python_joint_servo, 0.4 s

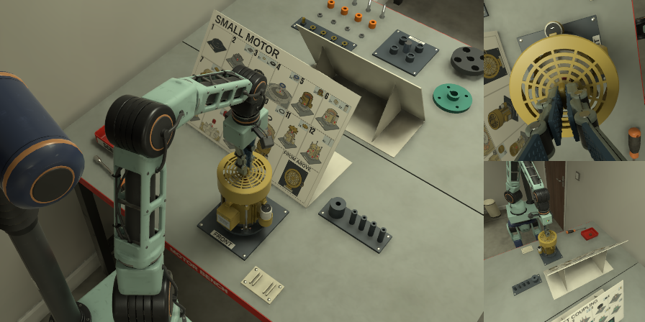R joints -44 20 -31 105 12 58 93, 463 140 245, 0 0 -100, -100 -7 0, 7. Torso joints 428. Base. Camera -235 -499 1458, 45 42 -78, 69 -72 1
arm.servo_j([-0.760, 0.352, -0.545, 1.831, 0.214, 1.018, 1.628])
arm.gripper.move(0.007)
torso.move(0.428)
base.move(0.000, 0.000, 0.000)

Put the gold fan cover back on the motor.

arm.servo_j([-0.755, 0.352, -0.541, 1.840, 0.218, 1.006, 1.619])
arm.gripper.move(0.000)
